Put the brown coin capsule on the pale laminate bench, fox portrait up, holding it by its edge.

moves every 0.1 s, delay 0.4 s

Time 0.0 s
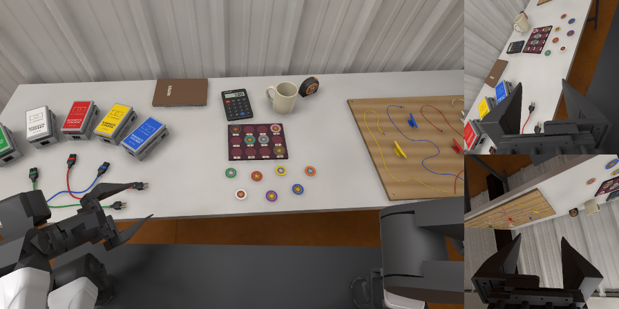C558 R614622281516556581411472536075 L452626304559555559550533420075

hold
R502501503498496501500
R506502507494491503500
R511505520488481505500
R516508537481472506500
R515512553478468504500
R509514563480471500500
R499515567483476497500
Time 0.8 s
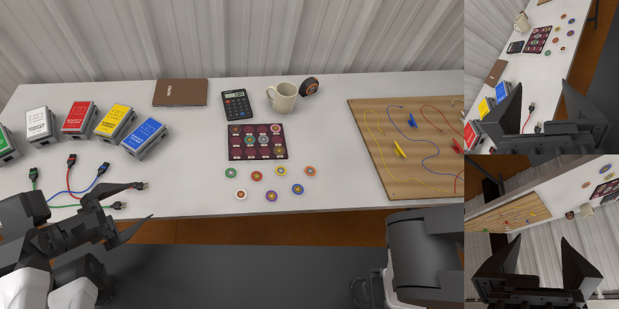C558 R615624285502562578408470527075 L452626304559555560551533420075

R490515570486479495500
R481515569489482493500
R474515565491484492500
R466515560493486492500
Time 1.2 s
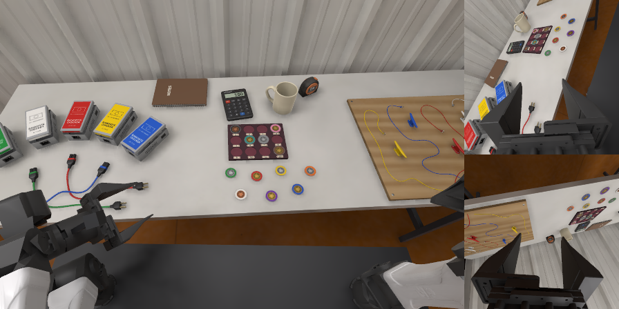C558 R618628304475579557405470500075 L452626304559555560551533420075

R460515558495487492500
R455516554496488492500
R451517551498489492500
R446518546499490492500
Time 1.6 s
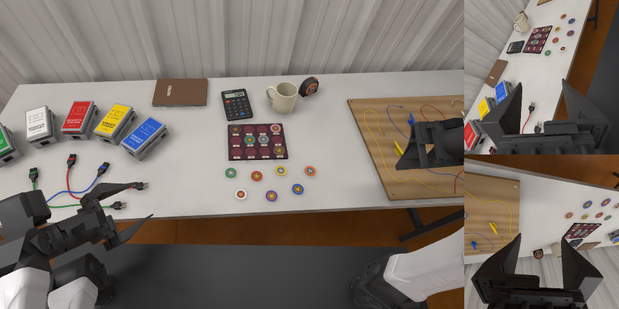C558 R610634330471588538405477480075 L452626304559555560551533420075

R442518541500491493500
R439518537501491493500
R438519532502492494500
R436519526502492494500
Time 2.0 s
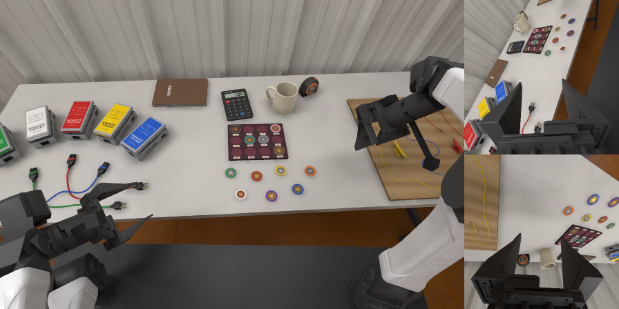C558 R588642352475592529408486464075 L452626304559555560551533420075

R435519520503493495500
R440518515503493496500
R448517511503495497500
R461514508503496497500
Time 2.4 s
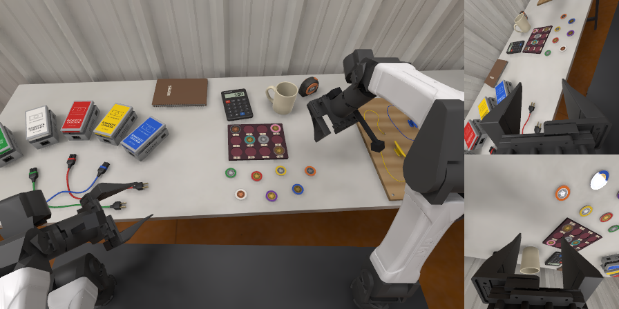C558 R564649363479594527412494453075 L452626304559555560551533420075

R475509506
R485506505
hold
R497503505
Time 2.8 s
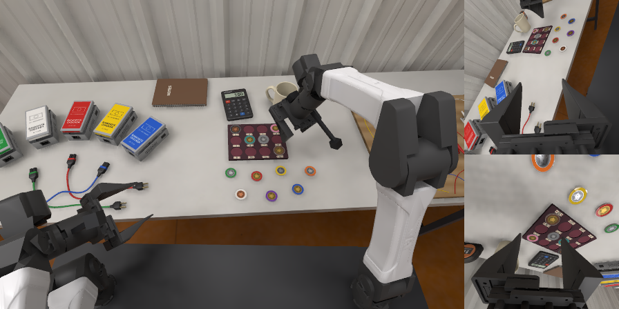C558 R546654367480594528416499447075 L452626304559555560551533420075

R498502505
R498502505501500499475
R498507502
R497514498
R497524495
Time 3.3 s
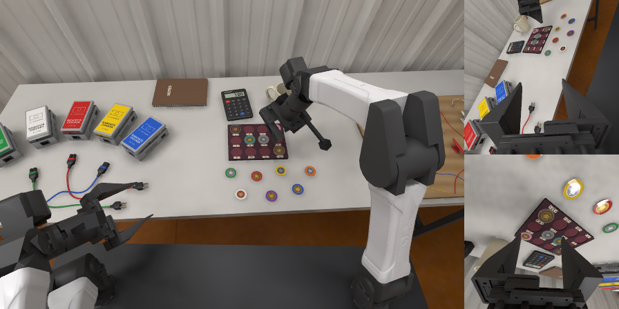C558 R541655367481594529417500445075 L452626304559555559550533420075

R497531494500500499500
R498530496501501499500
R499528498
R500524498
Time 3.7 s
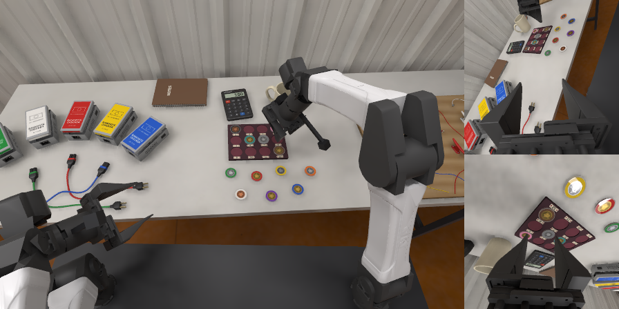C558 R540658367480593530417500445050 L452626304559555560551533420075

R499519498
R500514497
hold
hold
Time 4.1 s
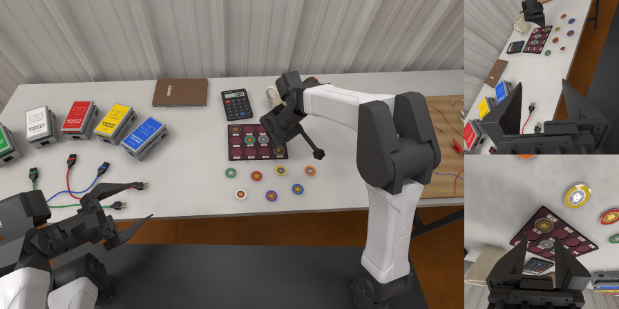C558 R539666367480593532417501445050 L452626304559555560551533420075

R500508498
R500510497
R500512496
R500513496
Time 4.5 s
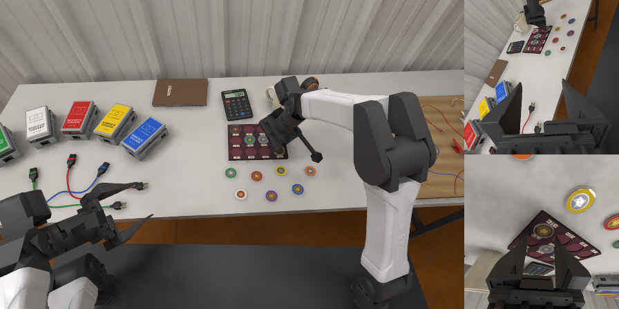C558 R539668366480593532417501445050 L452626304559555560551533420075

R500513496
R500512496
R501510497
R501510497499500499496
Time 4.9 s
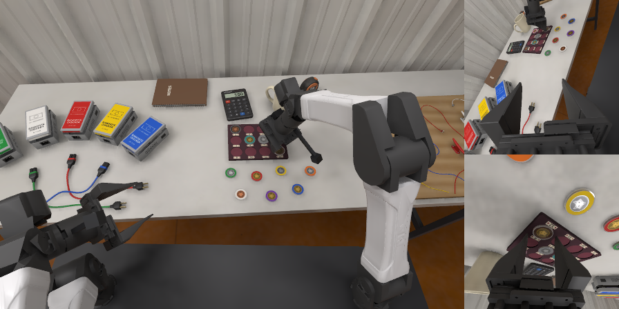C558 R539670366480593532417501445050 L452626304559555560551533420075

hold
R501510497499500498496
hold
R502510497499500498496
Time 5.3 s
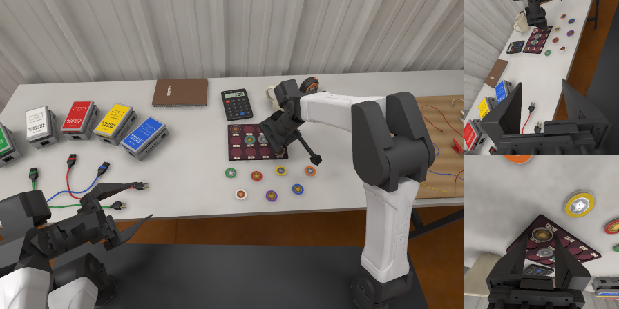C558 R539671366480593532417501445046 L452626304559555560551533420075

hold
R501510497499500498496
hold
R502510497499500498496
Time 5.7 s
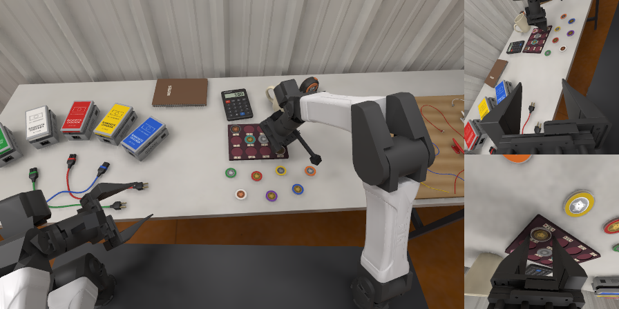C558 R539670366480593532417501445038 L452626304559555560551533420075

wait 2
R500497501501500499500
R499484505503501500500
R502472506503503500500
R507462508503505500500
R519458511504507501500
R534464513504509502500
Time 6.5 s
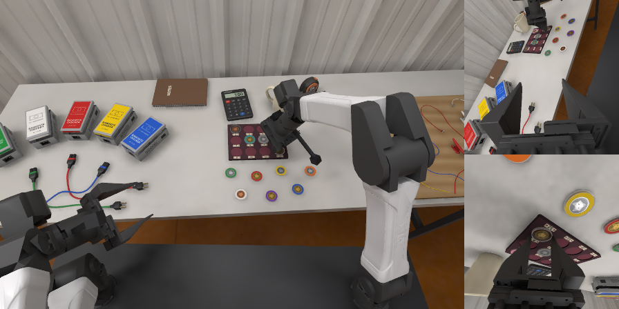C558 R539670366480593532417501445037 L452626304559555560551533420075

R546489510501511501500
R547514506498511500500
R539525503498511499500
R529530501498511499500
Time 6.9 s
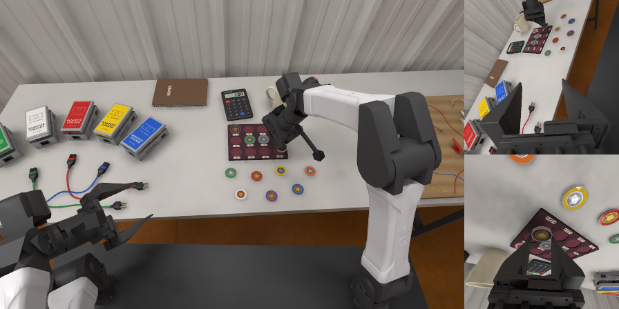C558 R542663366481593532414501448037 L452626304559555560551533420075

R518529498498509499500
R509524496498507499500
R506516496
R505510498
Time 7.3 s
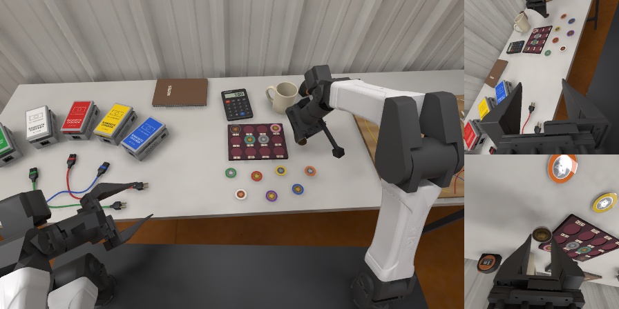C558 R559663370486592536408501462037 L452626304559555559550533420075

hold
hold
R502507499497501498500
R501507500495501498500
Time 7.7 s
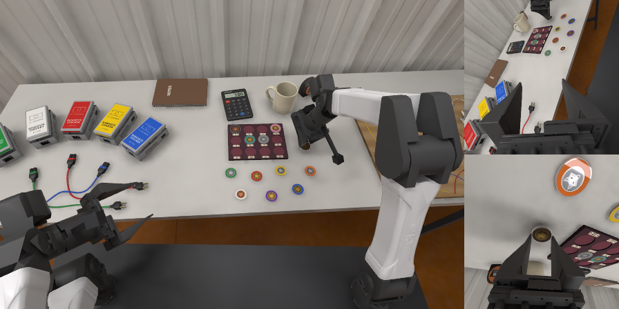C558 R562669370490593536405501470037 L452626304559555560551533420075

R502507500493501497500
R502506501493501497500
R501506501494501497500
R500506501495501498500
R500509498
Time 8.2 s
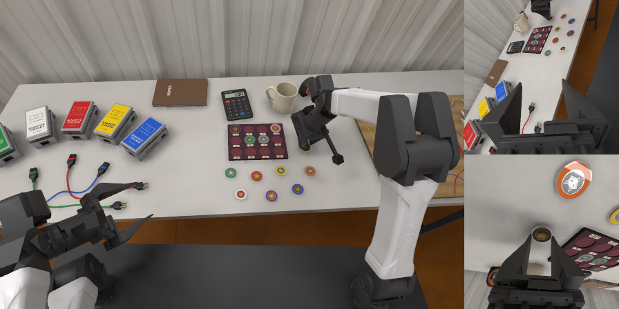C558 R562671369491594532405501469037 L452626304559555560551533420075

R500511497
R500511496498500499500
hold
R500511496
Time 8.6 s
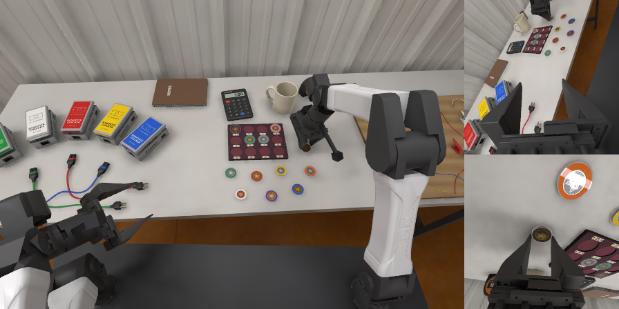C558 R563672370493596526405501470037 L452626304559555560551533420075

hold
R500511496498500499538
R500509497499500499500
R500506498
R500503498
R500498499499500499500
R500487501501500499500
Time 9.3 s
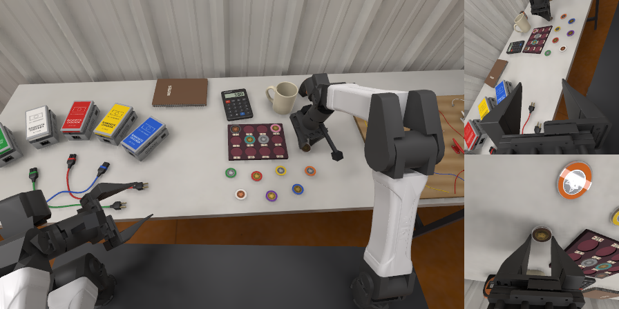C558 R563672370493596526405501470047 L452626304559555560551533420075

R501473503503501500500
R503457501504503500500
R503446497505505500500
R506442487504507500500
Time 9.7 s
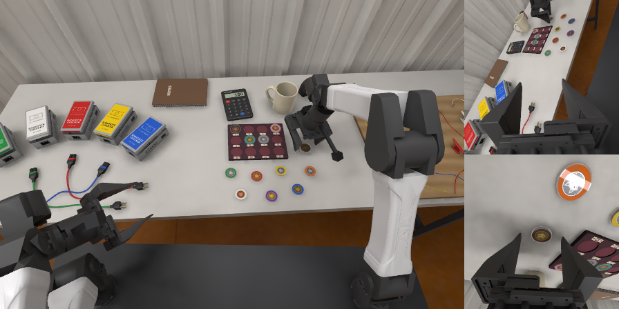C558 R563672369493596525405501470075 L452626304559555560551533420075

R509445478503507500500
R510456473502507500500
R510469471500506500500
R508484479499504499500
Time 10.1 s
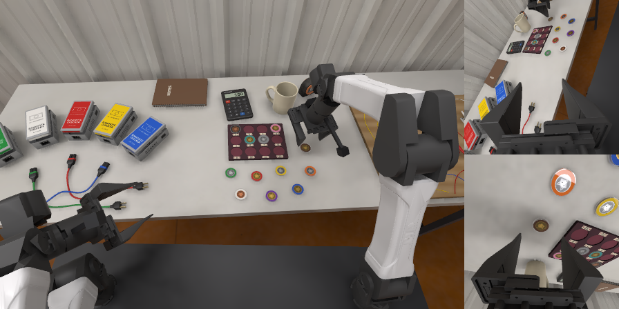C558 R564657366494596528403501475075 L452626304559555560551533420075

hold
R504498494
hold
hold
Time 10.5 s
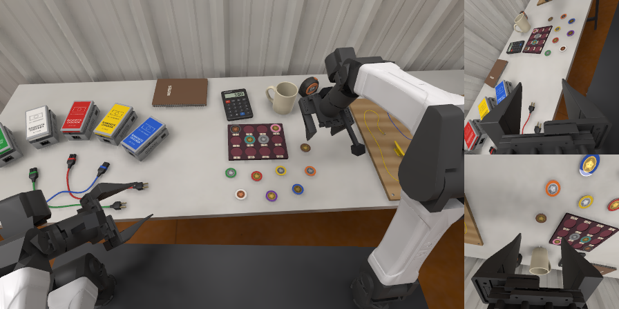C558 R566644358495595530402501480075 L452626304559555560551533420075

hold
hold
hold
hold
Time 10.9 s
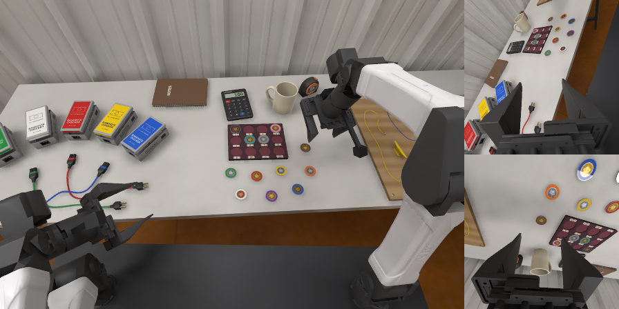C558 R566644358495595530402501480075 L452626304559555560551533420075

hold
hold
hold
hold
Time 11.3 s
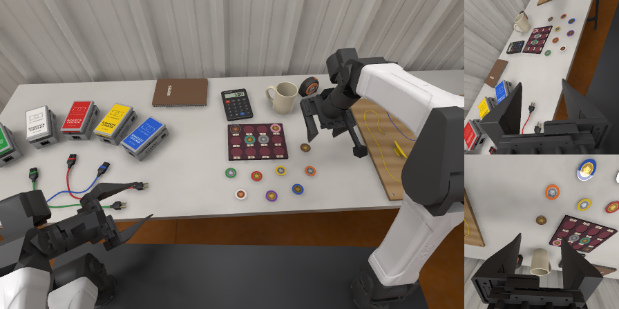C558 R566644358495595530402501480075 L452626304559555560551533420075

hold
hold
hold
hold
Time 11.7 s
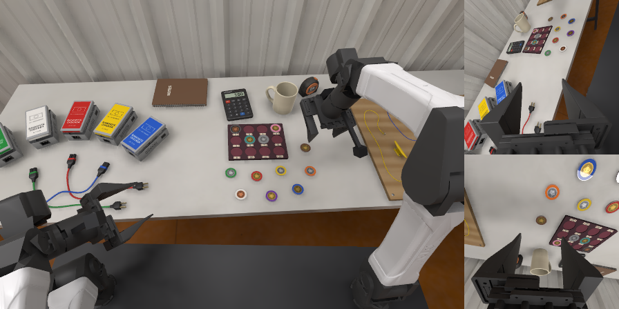C558 R566644358495595530402501480075 L452626304559555560551533420075

done
